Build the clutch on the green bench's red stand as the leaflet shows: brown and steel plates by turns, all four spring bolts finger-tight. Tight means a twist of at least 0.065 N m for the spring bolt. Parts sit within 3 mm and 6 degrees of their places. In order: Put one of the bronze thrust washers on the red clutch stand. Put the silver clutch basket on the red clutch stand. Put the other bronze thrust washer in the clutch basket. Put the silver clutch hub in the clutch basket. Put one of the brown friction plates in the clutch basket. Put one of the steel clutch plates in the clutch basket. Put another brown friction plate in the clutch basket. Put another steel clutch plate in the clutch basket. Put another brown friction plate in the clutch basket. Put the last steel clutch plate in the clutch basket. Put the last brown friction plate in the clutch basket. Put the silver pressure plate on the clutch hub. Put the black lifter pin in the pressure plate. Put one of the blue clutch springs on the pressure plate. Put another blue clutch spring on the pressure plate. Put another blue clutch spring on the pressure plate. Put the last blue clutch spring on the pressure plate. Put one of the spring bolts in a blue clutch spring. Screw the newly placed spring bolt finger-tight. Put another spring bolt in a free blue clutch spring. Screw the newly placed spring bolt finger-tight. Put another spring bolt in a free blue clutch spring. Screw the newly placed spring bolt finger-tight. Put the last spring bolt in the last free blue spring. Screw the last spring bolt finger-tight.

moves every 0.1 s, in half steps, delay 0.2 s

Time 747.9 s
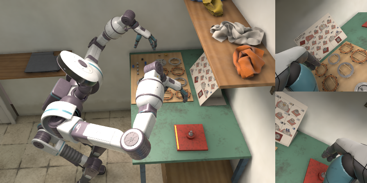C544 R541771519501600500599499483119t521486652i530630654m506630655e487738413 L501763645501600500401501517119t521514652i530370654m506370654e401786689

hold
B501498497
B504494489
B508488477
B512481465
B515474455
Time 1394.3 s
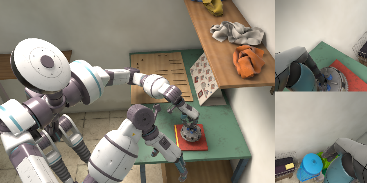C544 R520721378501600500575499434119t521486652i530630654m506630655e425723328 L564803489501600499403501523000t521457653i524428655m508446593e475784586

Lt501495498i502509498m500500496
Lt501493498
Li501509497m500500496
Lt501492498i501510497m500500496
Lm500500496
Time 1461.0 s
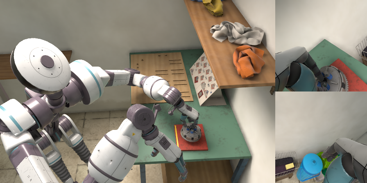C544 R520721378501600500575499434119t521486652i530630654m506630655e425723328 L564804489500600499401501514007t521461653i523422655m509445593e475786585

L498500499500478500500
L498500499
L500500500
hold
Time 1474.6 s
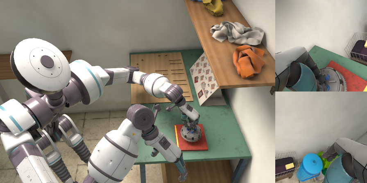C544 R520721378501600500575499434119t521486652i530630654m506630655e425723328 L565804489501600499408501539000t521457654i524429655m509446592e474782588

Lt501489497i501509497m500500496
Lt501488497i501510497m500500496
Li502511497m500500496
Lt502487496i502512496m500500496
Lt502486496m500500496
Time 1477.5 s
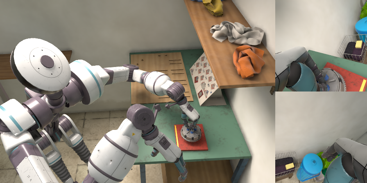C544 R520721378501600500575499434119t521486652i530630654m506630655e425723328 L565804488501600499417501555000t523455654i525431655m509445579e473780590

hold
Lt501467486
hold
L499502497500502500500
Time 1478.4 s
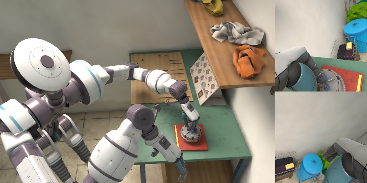C544 R520721378501600500575499434119t521486652i530630654m506630655e425723328 L565804488501600499427501569000t524455654i524431655m509445579e474777592

hold
hold
Lt500475490i504524490
Lt500491497i502508497
L501502498t500501500i497499500
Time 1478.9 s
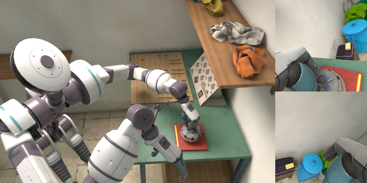C544 R520721378501600500575499434119t521486652i530630654m506630655e425723328 L565804488501600499428502569000t524455654i525431655m509445579e474777592

hold
Lt503505501i496492502
Li498495501
Lt499503500i498495500
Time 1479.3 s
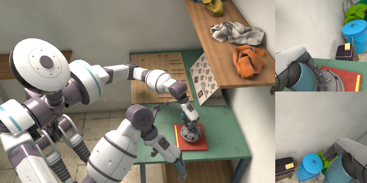C544 R519721378501600500575499434119t521486652i530630654m506630655e425723328 L564803488501600499428501570000t524456654i525432655m509445579e474777592

Lt497505500i498492500m500501504
Lt496505500m500503505
Lt497503500i499493500m500501508
Lt499499500i499493500m500500505
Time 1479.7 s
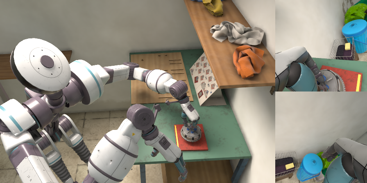C544 R520721378501600500575499434119t521486652i530630654m506630655e425723328 L565804488501600499428501570004t523461654i524427655m509445581e474777592

L502500501i499492500m500500503
L502496501t500500499i498491501m500500503
L503490499i498491501
L503486499t499502500i498491502m499500503
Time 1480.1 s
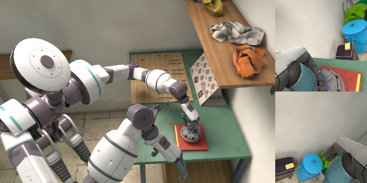C544 R520721378501600500575499434119t521486652i530630654m506630655e425723328 L564804488501600499428502570005t522461654i524424653m509446587e474777592

L503482499t500502500m499500503
L503482499i499494501
L503488499m500499502
Li499500500
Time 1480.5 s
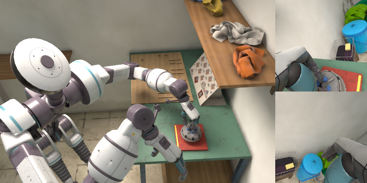C544 R520721378501600500575499434119t521486652i530630654m506630655e425723328 L565801488501600499428501570010t521463653i523417655m508447591e475776592

Li501505500
Li501506500
hold
hold
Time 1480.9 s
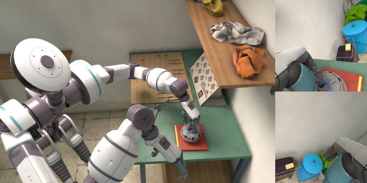C544 R520721378501600500575499434119t521486652i530630654m506630655e425723328 L565800488501600499428501570011t522463653i523417655m508446593e475775592

hold
L500490500t500502501i500498500
L500478500t500506500i499495499
L501460503t500509500i499491499
L503450506t500511500i498489500
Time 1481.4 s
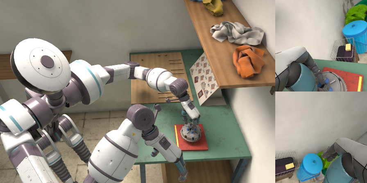C544 R520721378501600500575499434119t521486652i530630654m506630655e425723328 L565799488501600499428501570011t521464653i523420655m508446593e476775592

L510440515t500511500i499489500
L516440526t500511500i499489500
L523442537t500511500i499489500
L527450543t500509500i499492500
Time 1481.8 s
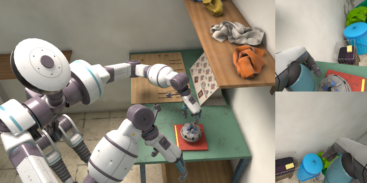C544 R520721378501600500575499434119t521486652i530630654m506630655e425723328 L566788490501600499428502570030t521477653i522407655m508446593e478772592

L527458543i500495500
L524468540
L521476534
L517480527
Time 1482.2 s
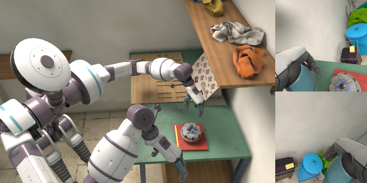C544 R520721378501600500575499434119t521486652i530630654m506630655e425723328 L571778499501600498428502570045t521487653i521397655m508446593e480769593

L512486520
L507490513
hold
hold
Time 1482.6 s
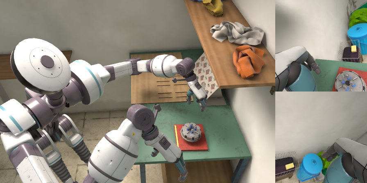C544 R520721378501600500575499434119t521486652i530630654m506630655e425723328 L574775504501600498428502570045t521487653i521397655m508446593e480768593

hold
L496508495500494500500t500497500i500502500
L492518489500486500500t500493500i500505500
L490524485499476502500t500490500i500509500
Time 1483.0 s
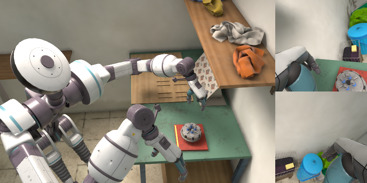C544 R520721378501600500575499434119t521486652i530630654m506630655e425723328 L574774504501600499428501569045t521487653i521397655m508446593e480768593

L489524483500468500500t500489500i500511500
L490524484500462500500t500490500i501511500
L490522485500462500500t500491500i501511500
L490520485500462500500t500491500i501511500e502498501
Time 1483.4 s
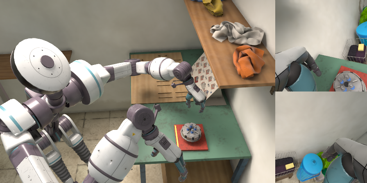C544 R520721378501600500575499434119t521486652i530630654m506630655e425723328 L572779501500600498417501555029t521476653i522407655m508446593e479770593

L491520486500462500500t500491500i501510500
L491518486501462498500t500497499i500504499
L491518486501462498500t501487497i502513497m500500497
L490518488502464501500t500499500i500501500m500500501
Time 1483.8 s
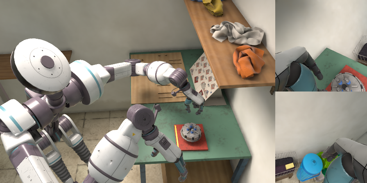C544 R520721378501600500575499434119t521486652i530630654m506630655e425724328 L571783499500600498405500530012t521466653i523420655m508446593e479770593

L490518488502464501500t500499501m500500501
L493516487502462501500t500497500i500502500m500500501
L493518487500462500500t500501501i500498501
L491520486500462500500t500495499i500503499
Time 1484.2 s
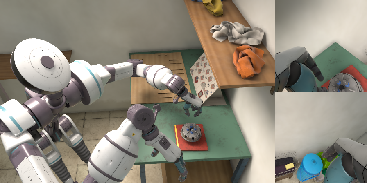C544 R520721378501600500575499434119t521486652i530630654m506630655e425724328 L569787496500600498400500504008t521462653i524422654m509446593e482770591

L491520486502462501500t500503501i500497501
L491518486502462501500t500502500
L491520486502464501500e536484478
L490524485500464500500e539472482
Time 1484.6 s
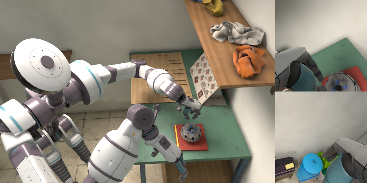C544 R520721378501600500575499434119t521486652i530630654m506630655e425724328 L567791494500600498403500477005t522460653i524424654m509446593e488769588

L491524486500464500500i499499500e542460484
L490528485502466501500e543462482
L491526486502472501500e537468481
L493524492502484501500e523474490
